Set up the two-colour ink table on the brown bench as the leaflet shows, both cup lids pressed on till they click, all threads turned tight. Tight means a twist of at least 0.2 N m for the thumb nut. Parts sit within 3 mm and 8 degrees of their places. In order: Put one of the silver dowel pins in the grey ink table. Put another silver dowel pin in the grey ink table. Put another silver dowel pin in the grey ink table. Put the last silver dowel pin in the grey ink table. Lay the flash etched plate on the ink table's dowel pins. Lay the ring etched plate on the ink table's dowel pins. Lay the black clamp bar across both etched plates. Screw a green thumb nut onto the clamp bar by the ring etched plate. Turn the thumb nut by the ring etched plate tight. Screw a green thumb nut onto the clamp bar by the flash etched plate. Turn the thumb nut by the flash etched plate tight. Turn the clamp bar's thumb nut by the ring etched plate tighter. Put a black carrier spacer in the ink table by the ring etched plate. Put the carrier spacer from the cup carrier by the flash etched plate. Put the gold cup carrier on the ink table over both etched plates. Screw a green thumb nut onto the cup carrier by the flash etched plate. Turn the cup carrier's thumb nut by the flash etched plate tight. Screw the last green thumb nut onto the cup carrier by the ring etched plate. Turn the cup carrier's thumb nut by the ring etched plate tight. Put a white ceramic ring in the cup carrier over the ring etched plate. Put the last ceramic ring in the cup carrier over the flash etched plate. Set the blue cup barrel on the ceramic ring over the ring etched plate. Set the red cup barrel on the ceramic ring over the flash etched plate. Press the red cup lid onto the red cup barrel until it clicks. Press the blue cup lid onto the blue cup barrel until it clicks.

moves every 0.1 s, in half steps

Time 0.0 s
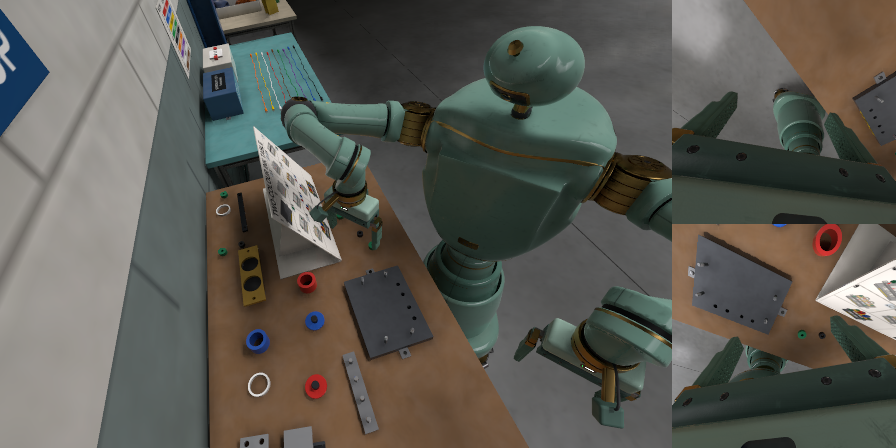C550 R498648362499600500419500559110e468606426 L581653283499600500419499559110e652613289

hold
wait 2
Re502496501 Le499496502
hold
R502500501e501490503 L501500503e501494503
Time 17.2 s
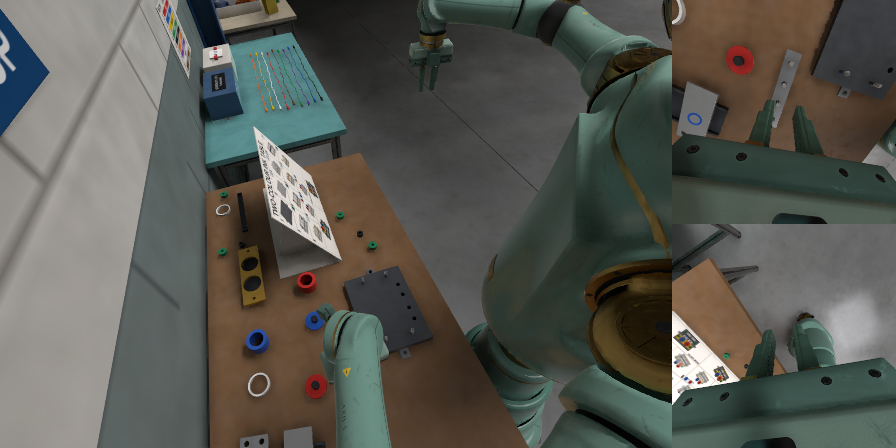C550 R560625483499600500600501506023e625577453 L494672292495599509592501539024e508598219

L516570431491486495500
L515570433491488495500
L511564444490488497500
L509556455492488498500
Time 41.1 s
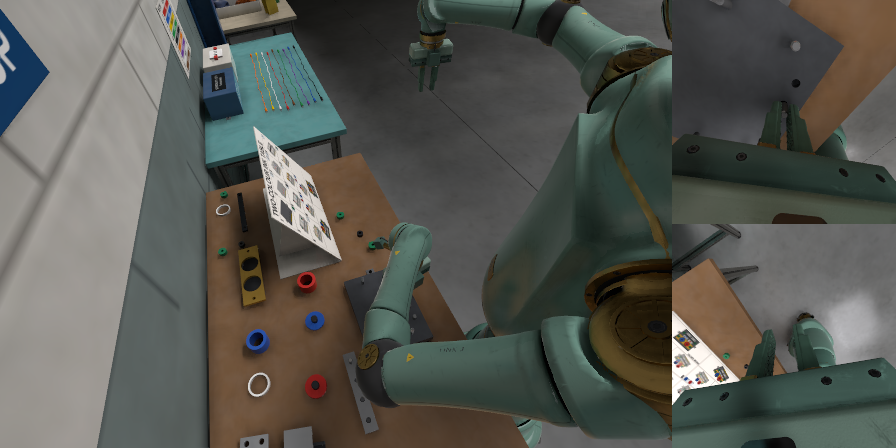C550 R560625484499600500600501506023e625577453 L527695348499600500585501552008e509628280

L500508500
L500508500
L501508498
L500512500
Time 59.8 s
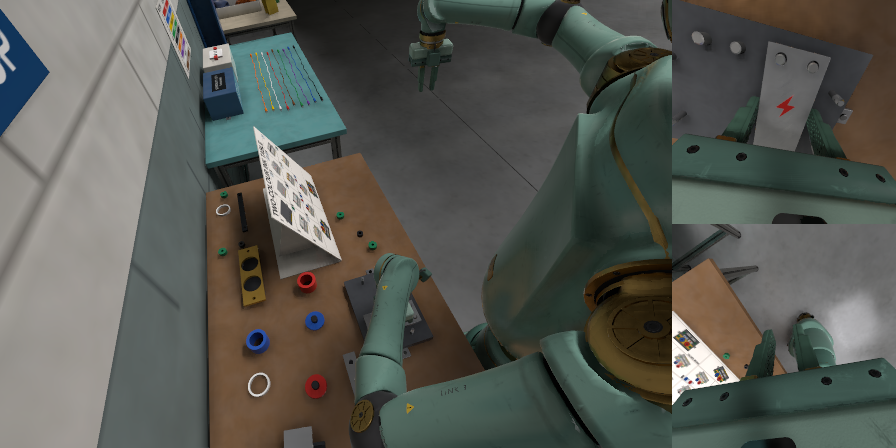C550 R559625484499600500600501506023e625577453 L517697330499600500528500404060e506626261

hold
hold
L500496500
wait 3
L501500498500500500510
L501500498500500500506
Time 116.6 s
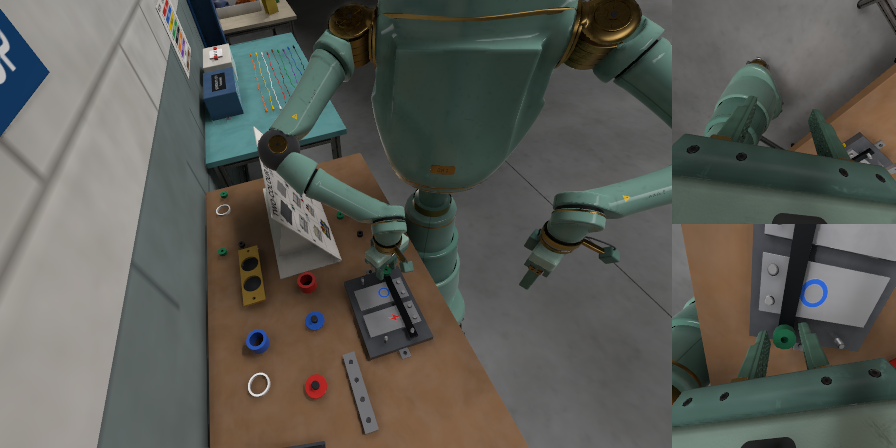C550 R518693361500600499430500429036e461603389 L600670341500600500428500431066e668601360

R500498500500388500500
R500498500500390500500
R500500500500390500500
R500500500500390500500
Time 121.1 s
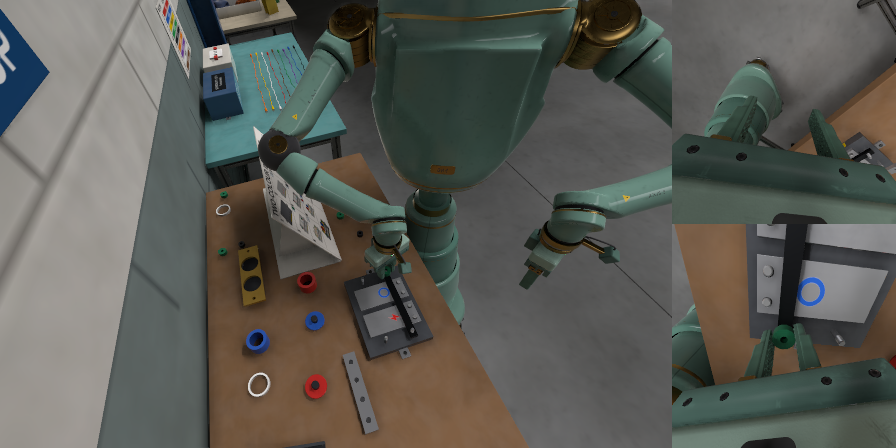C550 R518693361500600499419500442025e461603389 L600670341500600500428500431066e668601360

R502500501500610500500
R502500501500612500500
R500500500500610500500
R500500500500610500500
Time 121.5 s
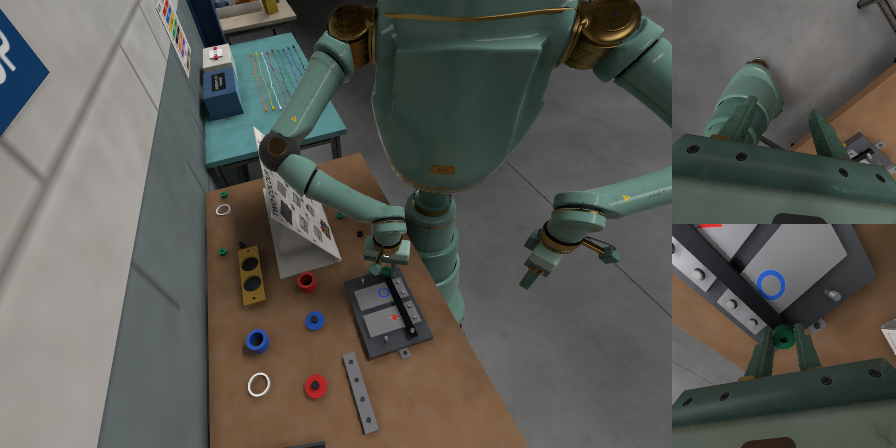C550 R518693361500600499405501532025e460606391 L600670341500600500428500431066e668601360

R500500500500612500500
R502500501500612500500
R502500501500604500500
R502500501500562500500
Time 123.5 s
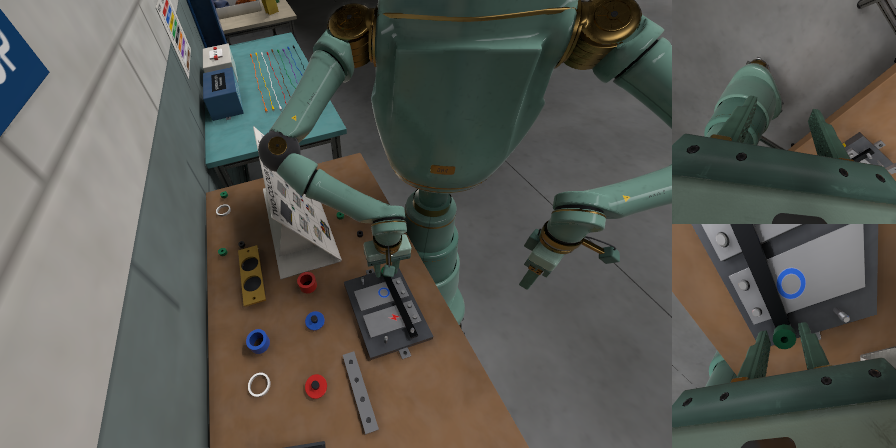C550 R518693361500600499403500474036e460604390 L600670341500600500428500431066e668601360

R500500500500398500500
R499500502500396500500
R500498500499398502500
R500498500499398502500
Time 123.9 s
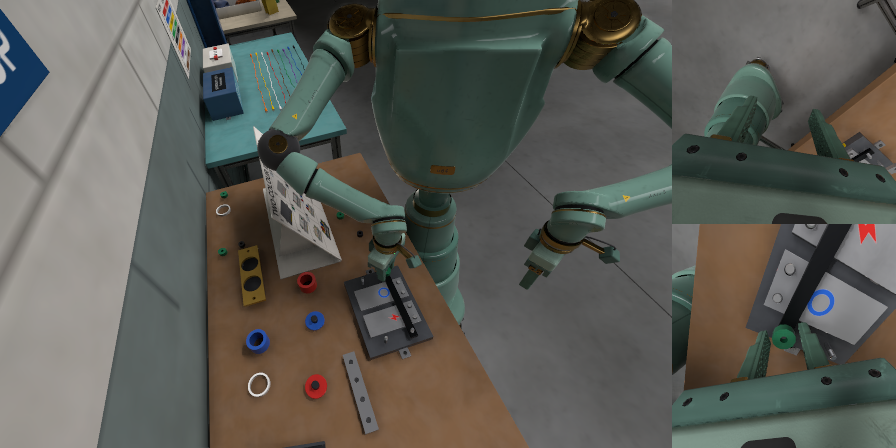C550 R518693361500600499450499414036e461603388 L600670341500600500428500431066e668601360

R502500501500396500500e504486489
R500500500500396500500
R500498500500398500500
R499498502500404500500
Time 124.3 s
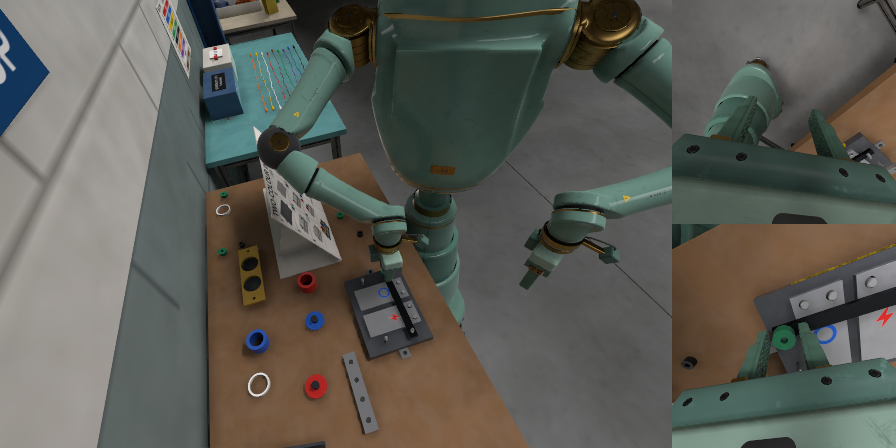C550 R518693361500600499526499403036e462600386 L600670341500600500428500431066e668601360

R500500500500442500500
R500500500500480500500
hold
hold
R499500502500502500463
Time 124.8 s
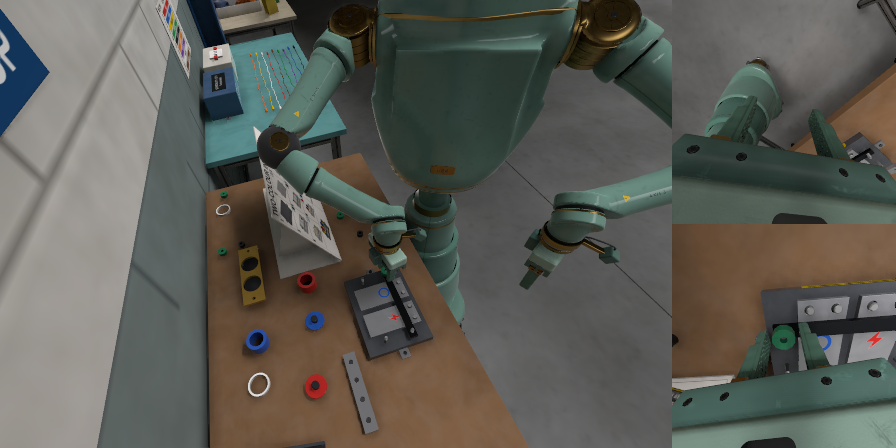C550 R518693361500600499542499409036e462599386 L600670341500600500428500431066e668601360

hold
hold
hold
R500500500500508500500
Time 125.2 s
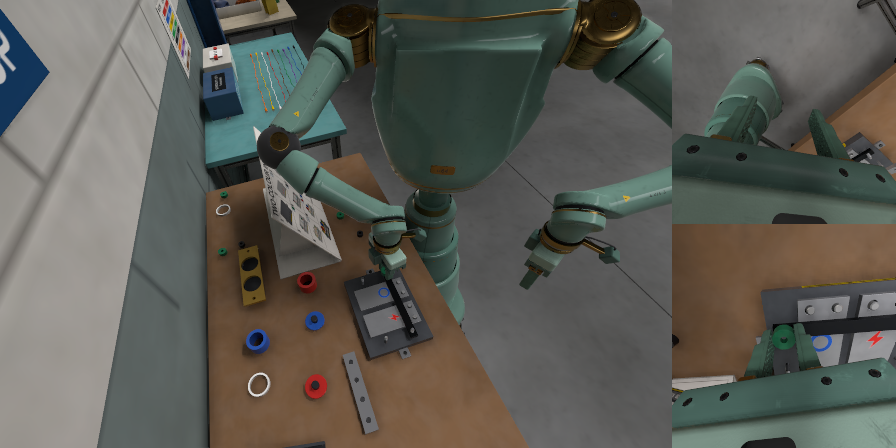C550 R518693361500600499541499409025e462599386 L600670341500600500428500431066e668601360

R500500500500548500500
R500500500500590500500
R500500500500610500500
R500500500500614500500
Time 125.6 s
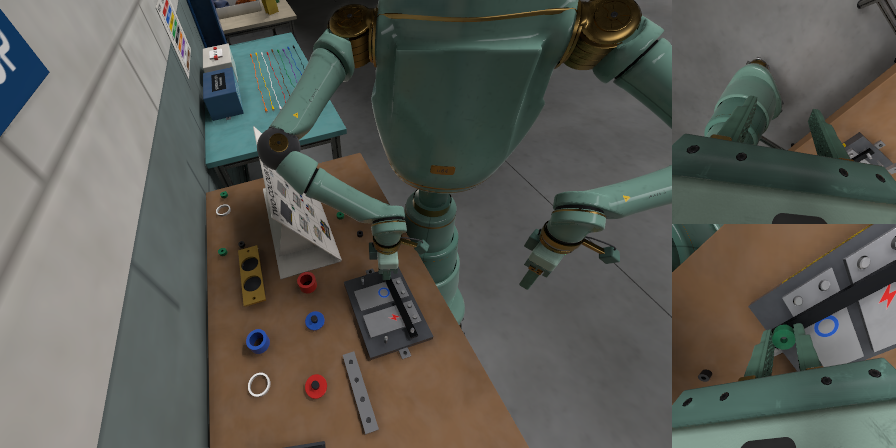C550 R518693361500600499497499400025e461601387 L600670341500600500428500431066e668601360

R500500500500614500500
R500500500500614500500e500506504
R500500500500612500500
R500500500500614500500
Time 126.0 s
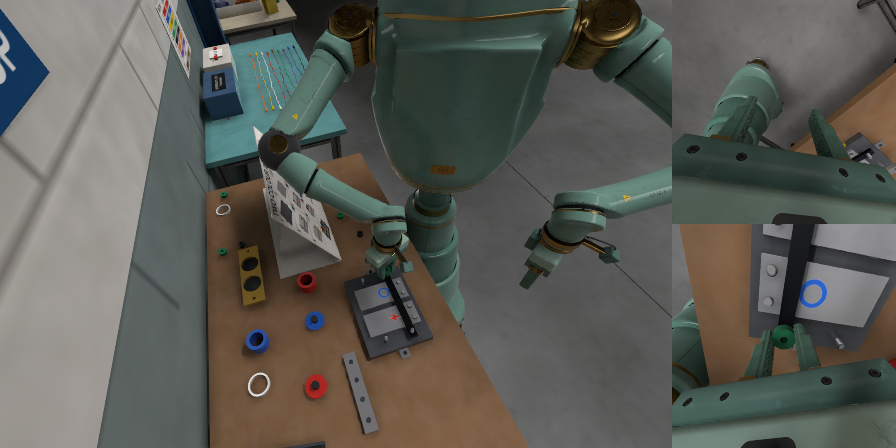C550 R518693361500600499422499437025e461603389 L600670341500600500428500431066e668601360

R500500500500614500500
R500500500500614500500
R500500500500614500500
R502500501500612500500
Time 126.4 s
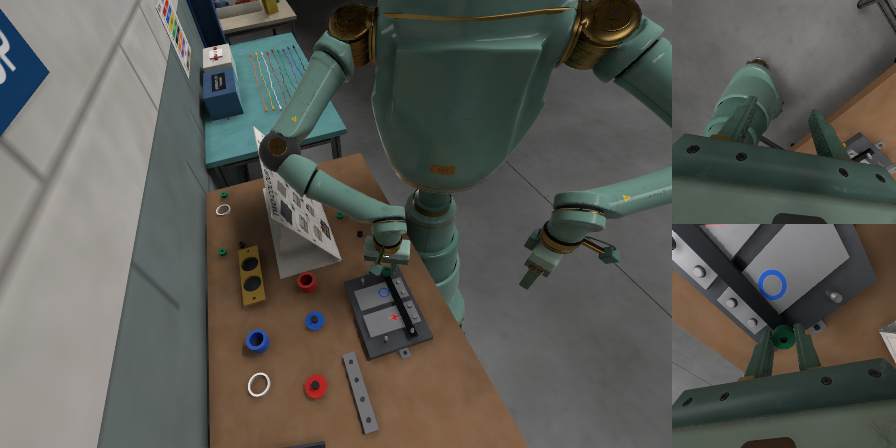C550 R518693361500600499404500529025e460606391 L600670341500600500428500431066e668601360

R502500501500614500500
R502500501500606500500e500506504
R502500501500566500500
R502500501500524500500
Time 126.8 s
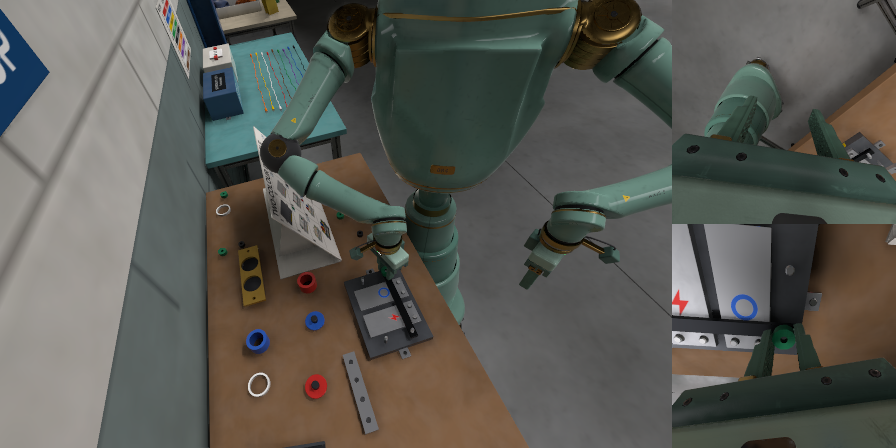C550 R518693361500600499447501585025e460608392 L600670341500600500428500431066e668601360

hold
hold
R502500501500500500515
hold
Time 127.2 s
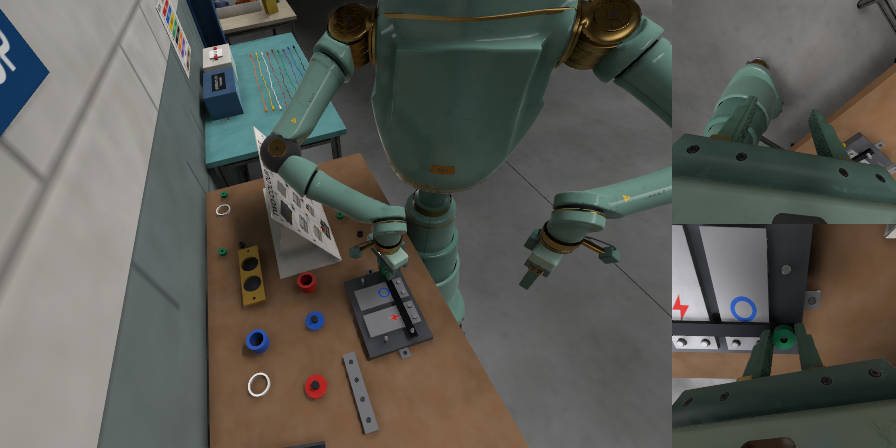C550 R518693361500600499449501586041e460608392 L600670341500600500428500431066e668601360

hold
hold
R497496501
R497480501
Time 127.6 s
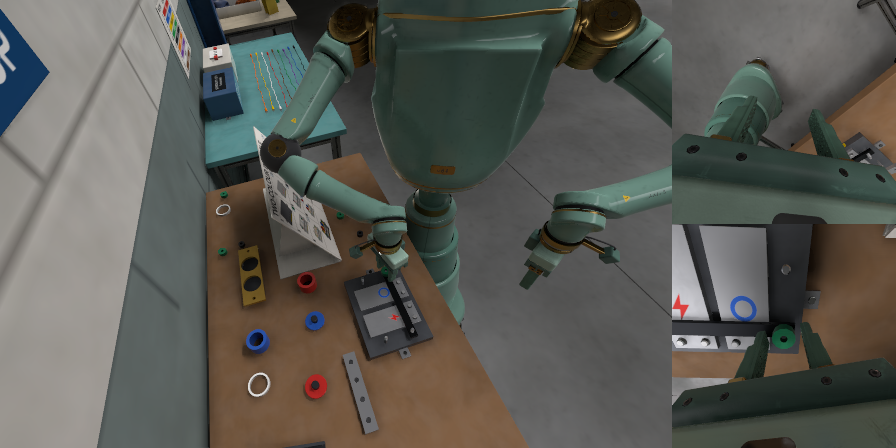C550 R518693361500600499448501586040e460608392 L600670341500600500428500431066e668601360

R497462505
R486462529
R472472555
R463488575
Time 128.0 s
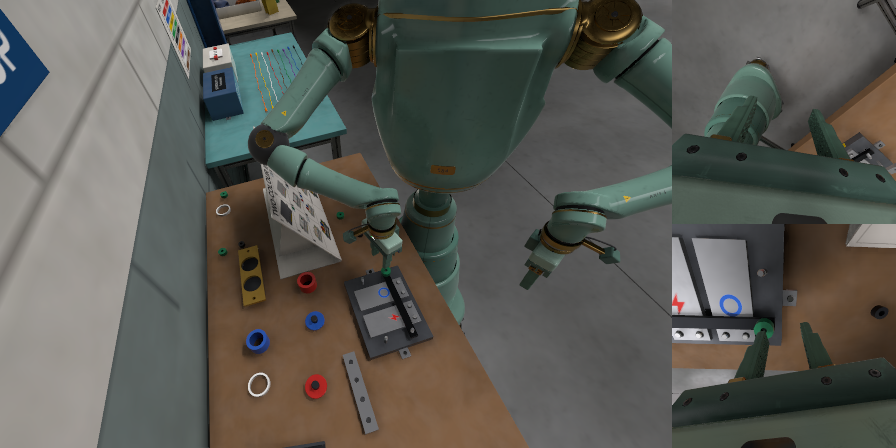C550 R514685369500600499448501586040e454604396 L601670341500600500428500431066e668601360

R457500581
R456506588
R456508588
R456510588
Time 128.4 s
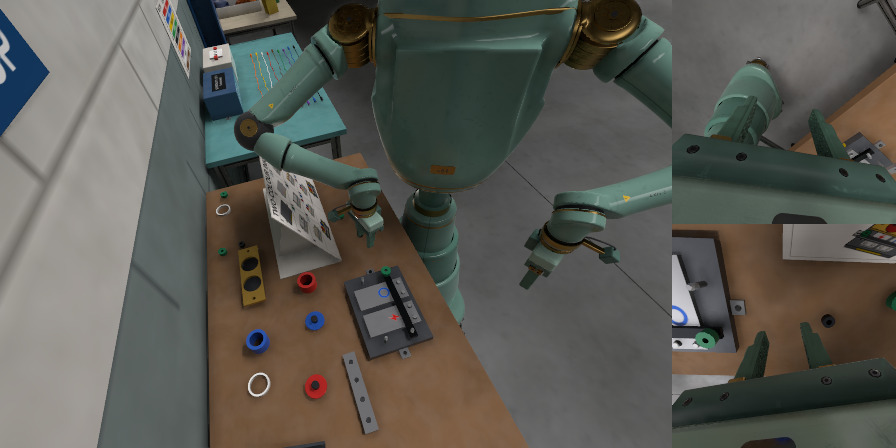C550 R504687388500600499448501586040e443603409 L600670341500600500428500431066e668601361

R457510586
R457508586
R457508586
R458510584e472476571
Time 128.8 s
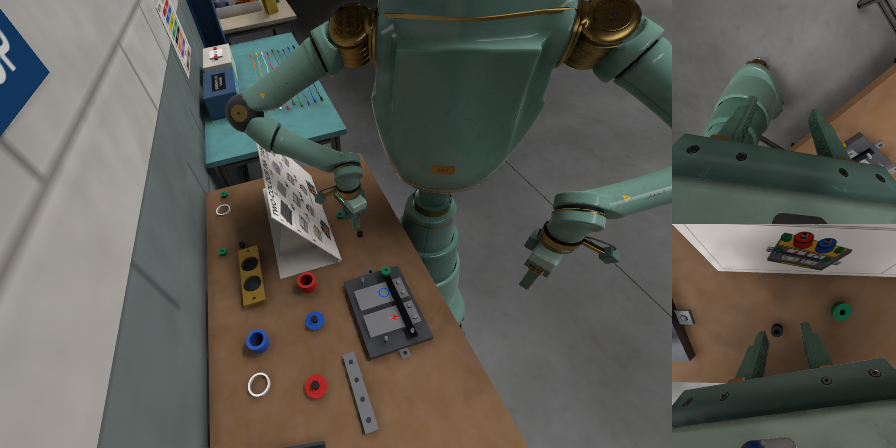C550 R494689407500600499448501586040e435600426 L600670341500600500428500431066e668601361

R459512582e475474569
R464514574e482478561
R469518563e488484550
R479520541e495492529
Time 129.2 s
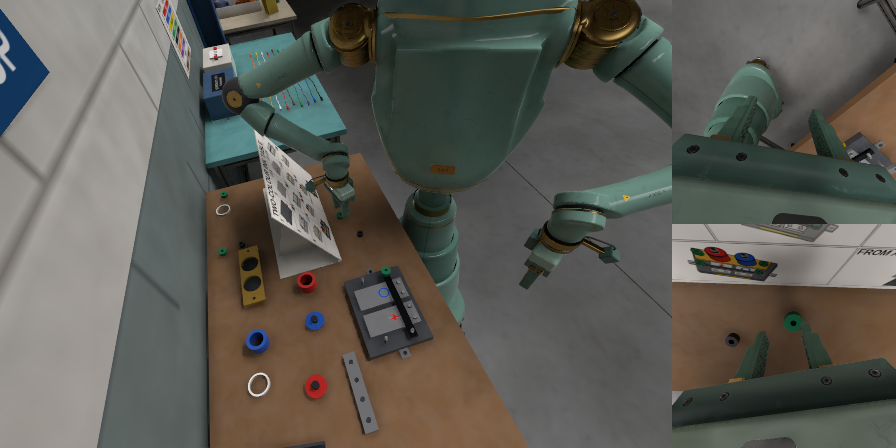C550 R488692421500600499448501586040e431596440 L600670341500600500428500431066e668601361

R487518523500500500500e499498511
R494510510e500500504
R499504502
hold
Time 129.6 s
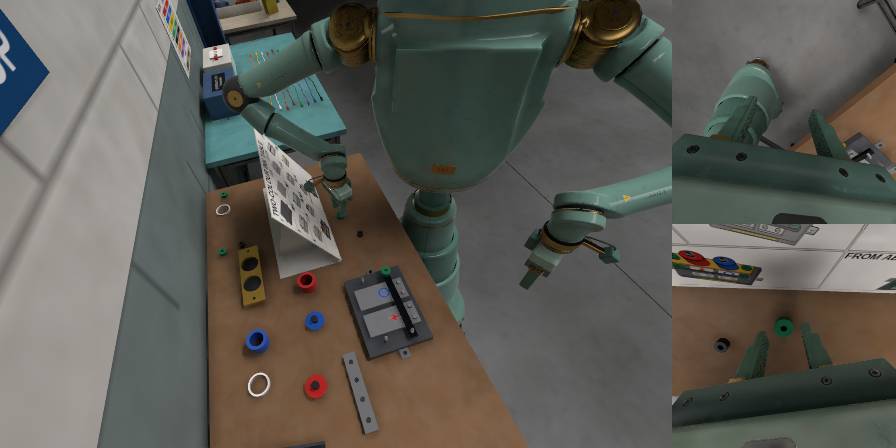C550 R486695424500600499448501586040e431596441 L600670341500600500428500431066e668601361

hold
R500510500
R502524501
R502532501
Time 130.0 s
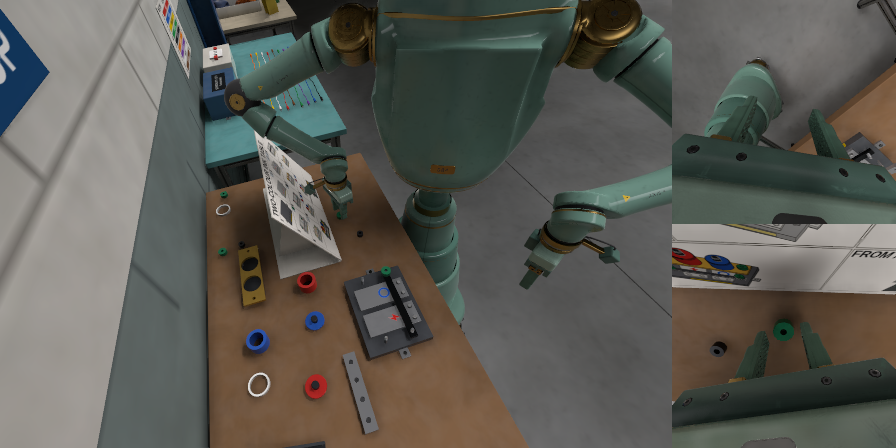C550 R486698424500600499448501586040e432597440 L600670341500600500428500431066e668601361

R501532498e508522498
R500518500e505514507
hold
hold
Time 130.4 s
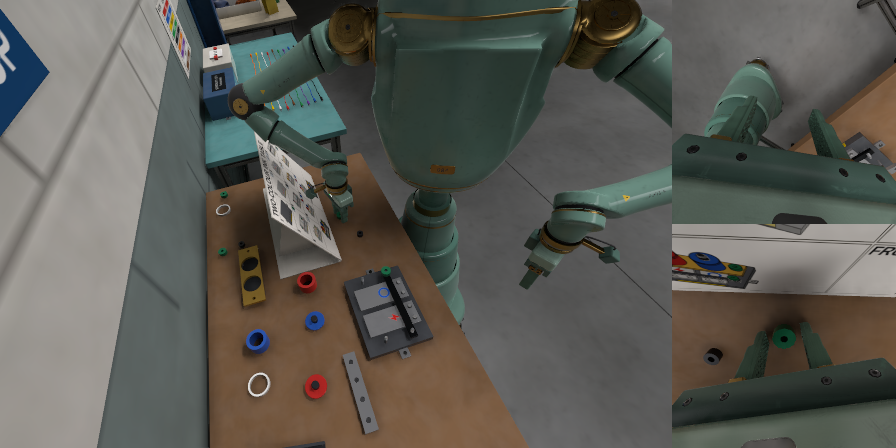C550 R486702424500600499448501586040e433600441 L600670341500600500428500431066e668601361

hold
R500500500500500500460
hold
hold
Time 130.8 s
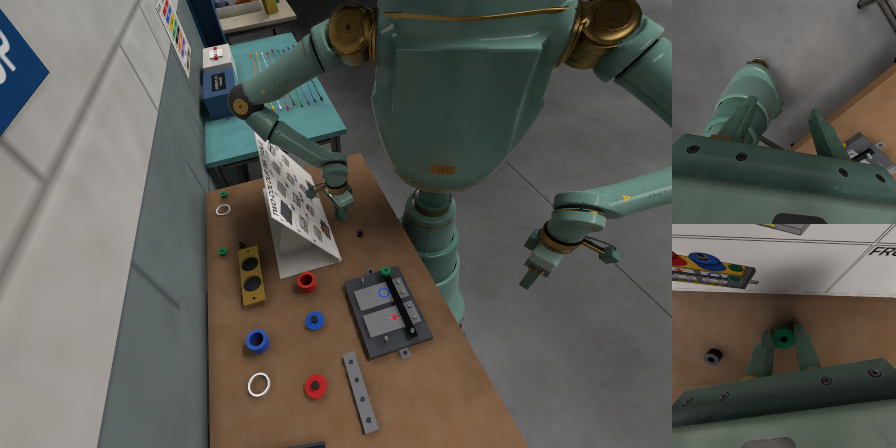C550 R486702424500600499448501586025e433600441 L600670341500600500428500431066e668601361

hold
R500490500500490500500
R502472497500472500500
R507454483500448500500
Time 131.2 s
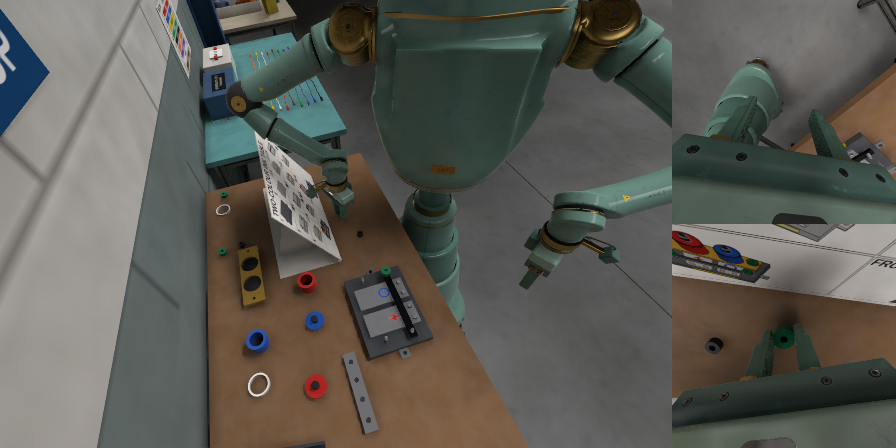C550 R486698423500600499436501577025e432599441 L600670341500600500428500431066e668601361

R515442465500428500500
R525448443500416500500e499486452
R533464424500408500500e508498424
R534480414502406501500e518506410
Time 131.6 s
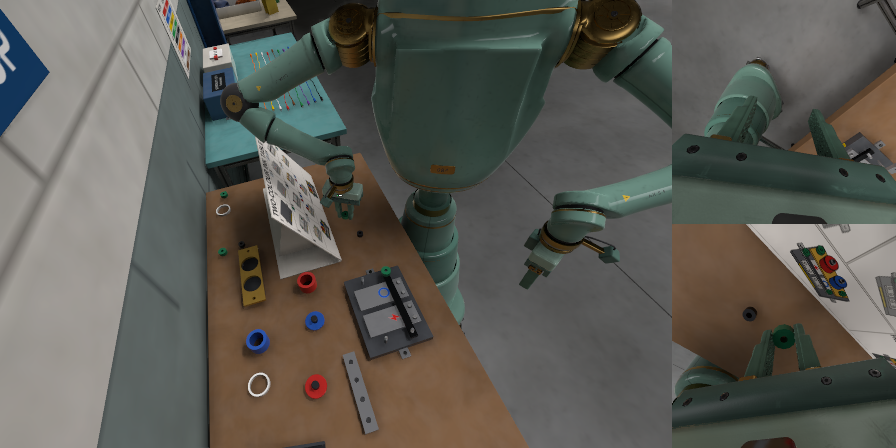C550 R492688410501600499402501522025e432596431 L600670341500600500428500431066e668601361

R535490412502404501500e527504403
R537496413500404500500e534498402
R537496413498406499500e538492407
R537496413498406499500
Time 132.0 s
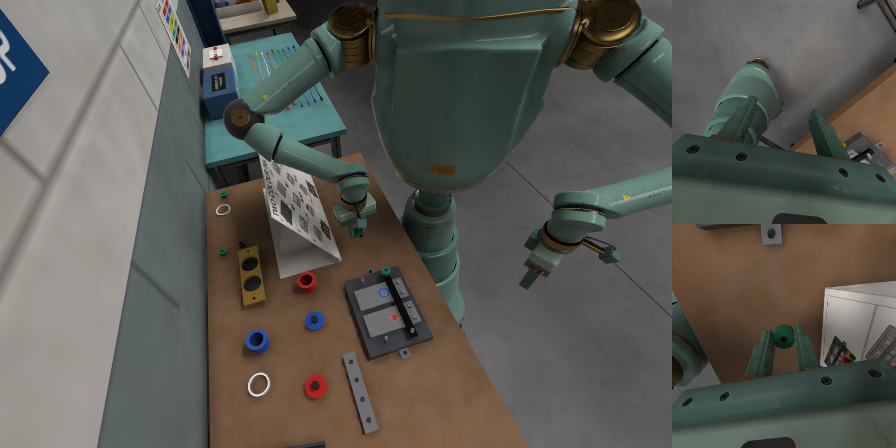C550 R500687390500600499413500451025e439595410 L600670341500600500428500431066e668601360

R538496411500406500500
R537496413500406500500
R537496413498406499500
R537496413498406499500
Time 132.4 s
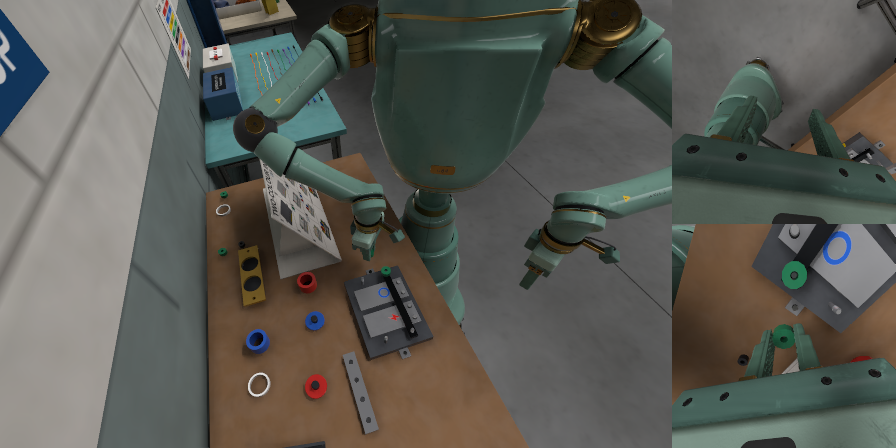C550 R509686371500600499466500406025e450592393 L600670341500600500428500431066e668601360

R538496411498404499500
R537496413498406499500
R538496411497404501500
R537496413497404501500
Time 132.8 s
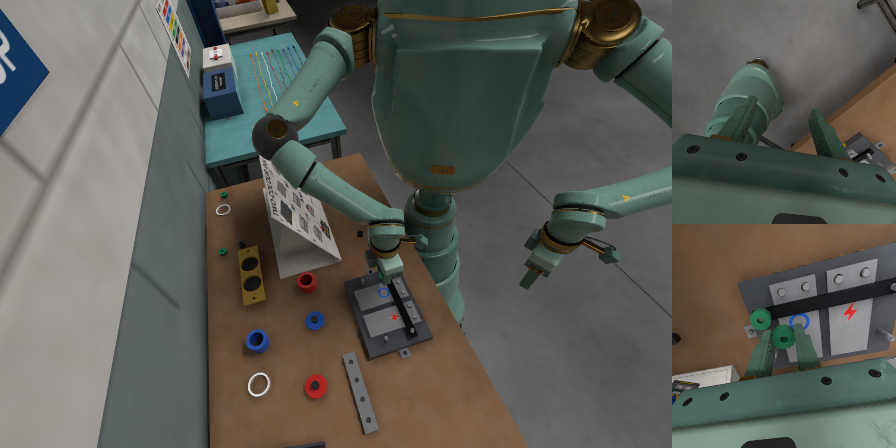C550 R517686351500600499537499407025e462591382 L600670341500600500428500431066e668601360

R537494413500404500500
R537496413500406500500
R538498411498404499500
R535500417498408499500
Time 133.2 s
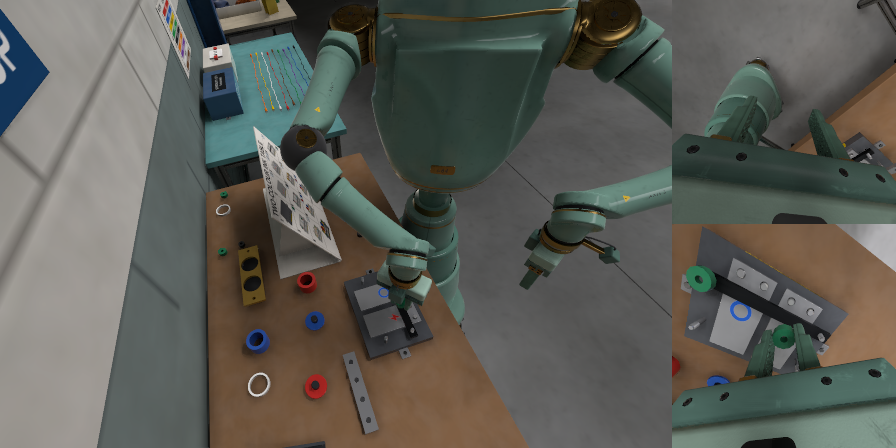C550 R524685334500600500585500447025e477594375 L600670341500600500428500431066e668601360

R531506424498414499500
R524512440497430498500
R516518463496450500500
R505516482497470501500
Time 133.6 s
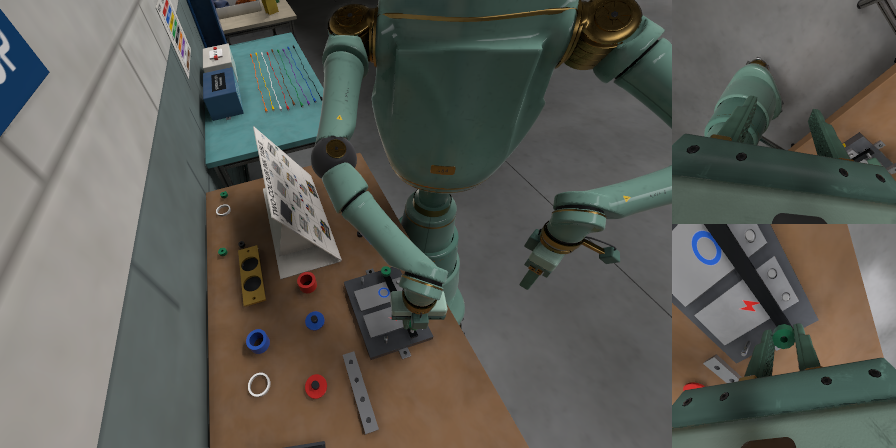C550 R530688320501600500600499499025e491600373 L601670341500600500428500431066e668601360

R500508496
hold
hold
hold
R500500500
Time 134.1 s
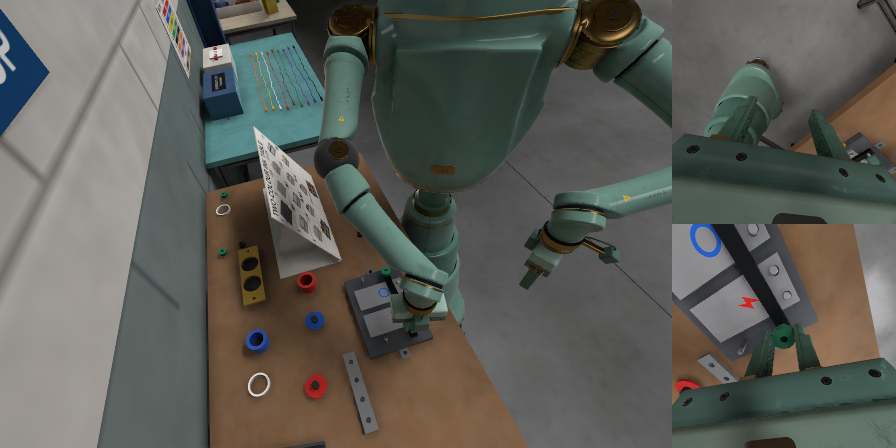C550 R530688320501600499600499502025e492601374 L600670341500600500428500431066e668601360

R498502499499500502500
R498504499e505496498
R499504502
R500504500
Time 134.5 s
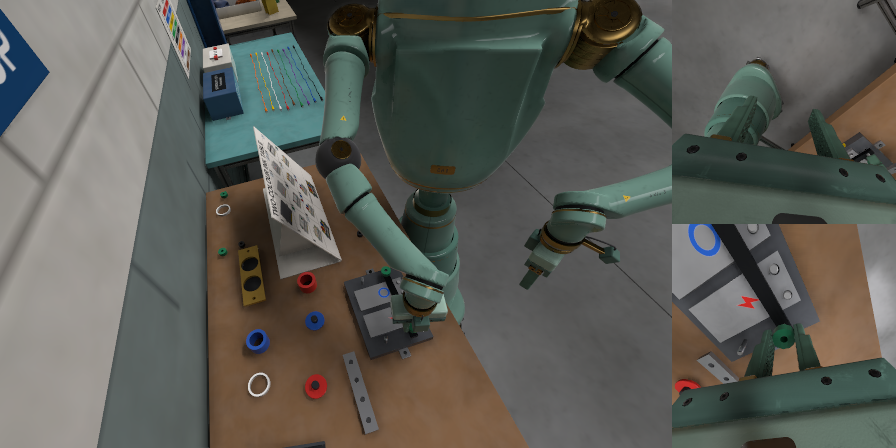C550 R530689320500600499600500502025e493601373 L601670341500600500428500431066e668601360

R499506502
R499506502
R500506500
R500506500
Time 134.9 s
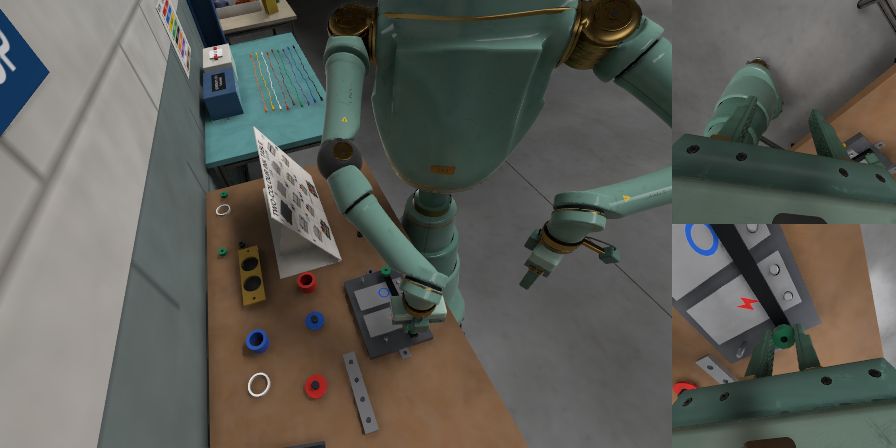C550 R530690320500600499600500502025e494602374 L600670341500600500428500431066e668601360

R500508500
hold
R500500500
hold
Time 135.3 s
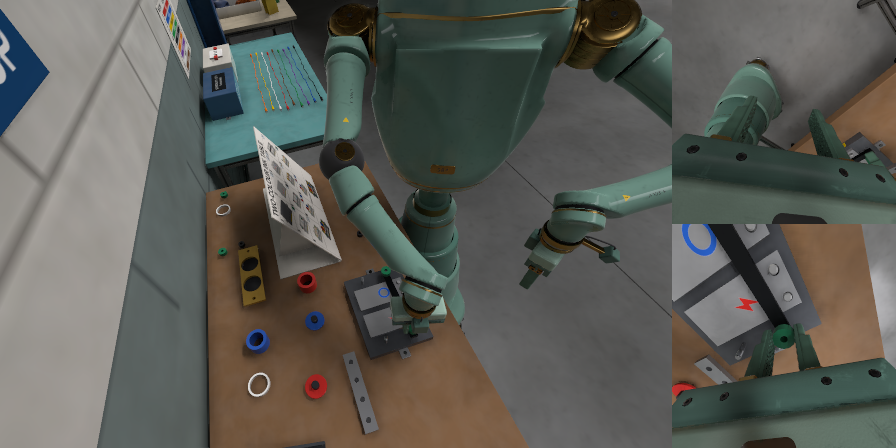C550 R530691320500600499600500502025e495602374 L601670341500600500428500431066e668601361

hold
hold
hold
hold
R500500500500544500500
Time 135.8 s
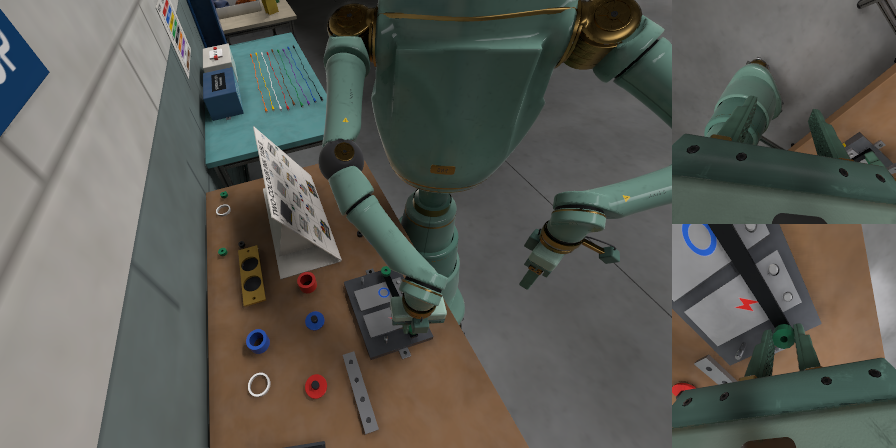C550 R530691320500600499600500502025e495602374 L600670341500600500428500431066e668601360

R500500500500590500500
R500500500500606500500
R500500500500608500500e502490497
R500500500499606502500
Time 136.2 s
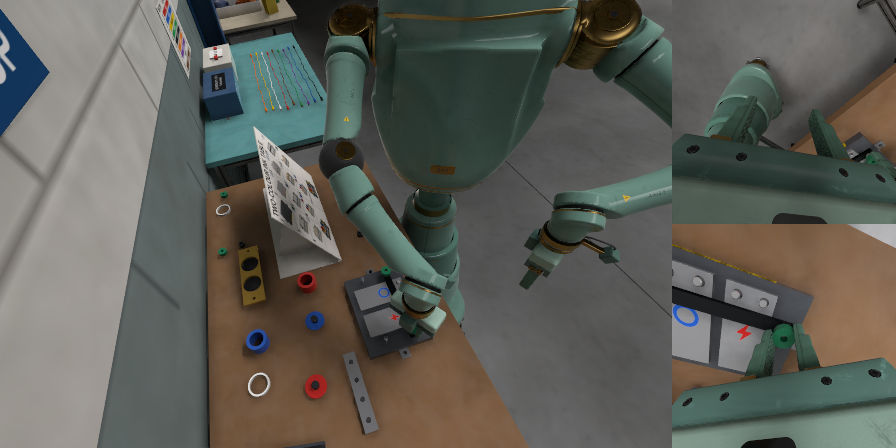C550 R530691320500600499567499426024e495601373 L600670341500600500428500431066e668601360

R502500501499606502500
R502500501498606499500
R502500501498606499500e502490497
R500500500500606500500
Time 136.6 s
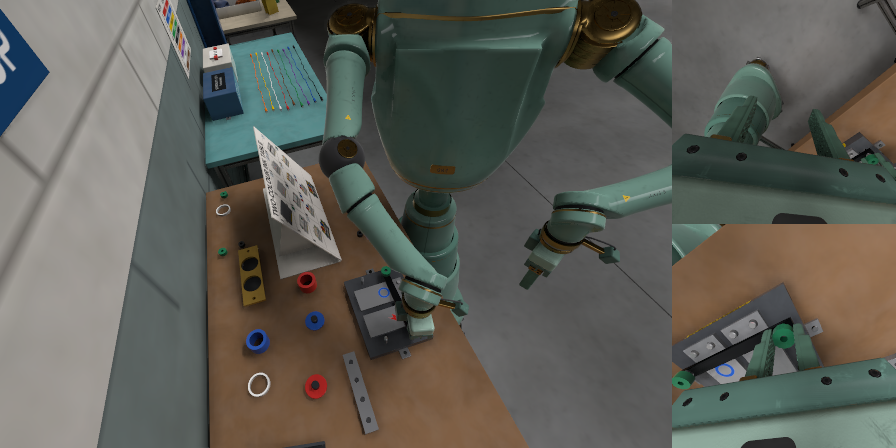C550 R529691320500600499503499400024e495600373 L600670341500600500428500431066e668601361

R500500500500606500500
R500500500498608499500
R500500500498608499500e501490494
R500500500498606499500
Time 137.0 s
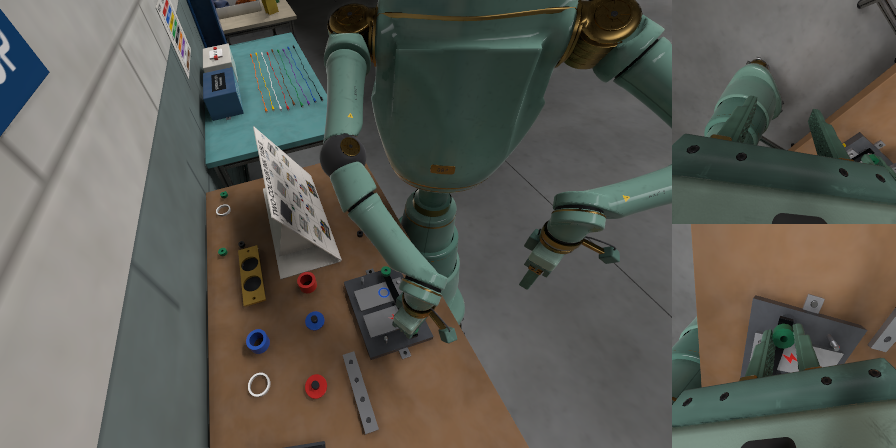C550 R530691320500600499430499429024e496598372 L600670341500600500428500431066e668601361

R500500500498608499500
R500500500499608502500
R500500500499608502500e509488496
R500500500497606501500
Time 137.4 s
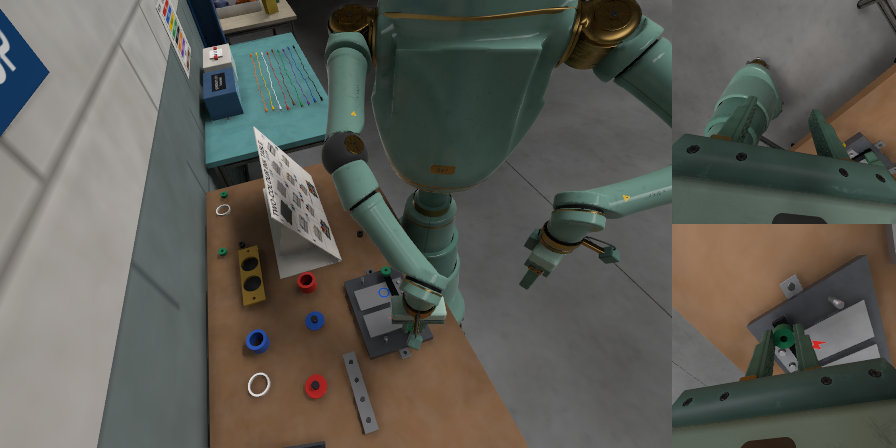C550 R530691320500600499401500513024e497597371 L600670341500600500428500431066e668601361

R498500499497606501500
R498500499497606501500
R498500499497606501500
R498500499499608502500e498508503
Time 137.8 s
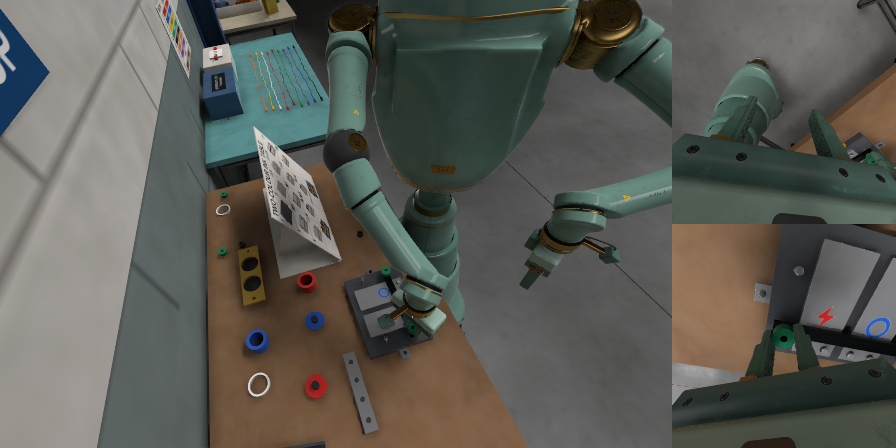C550 R530692320499600498434501575024e498595371 L601670341500600500428500431066e668601361

R498500499499606502500
R498500499498606499500
R497500501498600499500
R497500501499564502500
